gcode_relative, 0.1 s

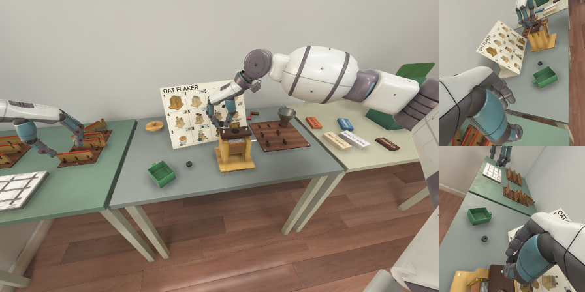R 689 -331 199, 1 0 -100, 67 75 1, 17, tips 21 37 153, 30 73 155, 5 76 155. L 790 181 224, 0 0 -100, -33 95 0, 48, tips 21 -24 153, 30 -92 155, 6 -92 154. Base. Head -30 41. Camera 210 -43 565, 65 -38 -66, -51 -86 0

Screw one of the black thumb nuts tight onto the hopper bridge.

T1 G91 G1 X-1.5 Y-3.1 Z-3.8 A0.2 B-0.1 C0.2 S1.6
